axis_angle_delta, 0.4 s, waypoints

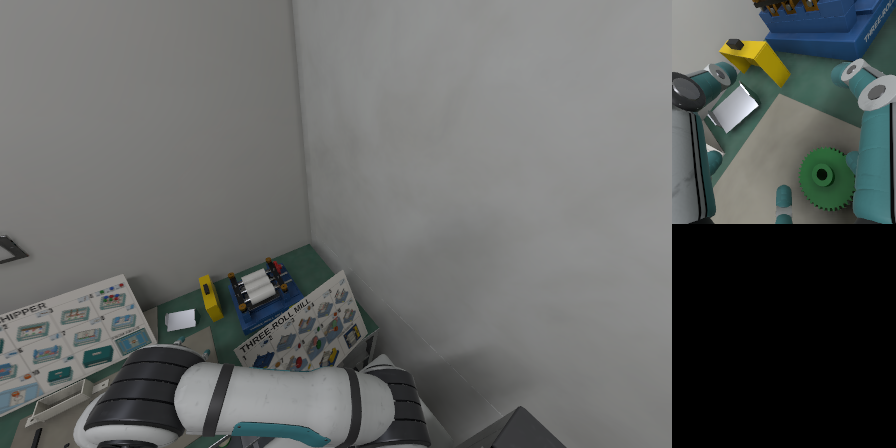R 547 378 110, 77 -45 -45, -39 22 -89, 134, tips 0 -75 147, 71 -23 147, 44 61 147, -44 60 147, -71 -23 147. Base. Camera 14 142 905, 67 -44 -60, -55 -83 0

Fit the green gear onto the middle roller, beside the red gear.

position: -0.1 -0.5 -2.6; gripper: 13.4; thumb: 0.0 0.0 0.0; index: 0.0 0.0 0.0; ring: 0.0 0.0 0.0; little: 0.0 0.0 0.0
base: 0.0 0.0 0.0
